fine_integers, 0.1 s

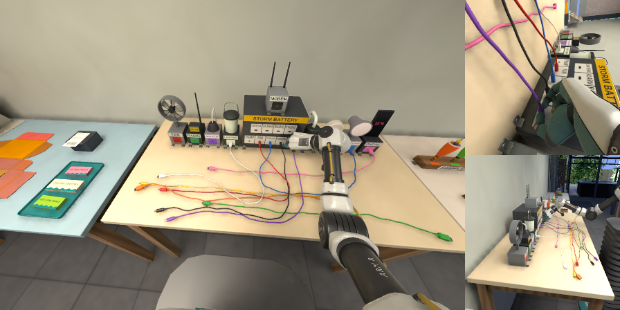R 674 -242 45, 72 1 -69, -1 100 0, 2, tips 19 34 107, 19 57 107, 7 45 63, -10 43 55, -22 42 50. Base. Camera 93 3 583, 68 6 -74, 8 -100 -1
67449,-24160,4512,-78,23353,100,238,1931,3368,10678,1857,5697,10701,670,4516,6282,-1020,4346,5532,-2218,4185,5022,0,0,0

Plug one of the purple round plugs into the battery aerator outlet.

68173,-24303,4585,-49,23323,72,23,1929,4863,9883,2179,4390,9928,672,4514,6291,-1032,4372,5515,-2159,4221,4965,5,2,2
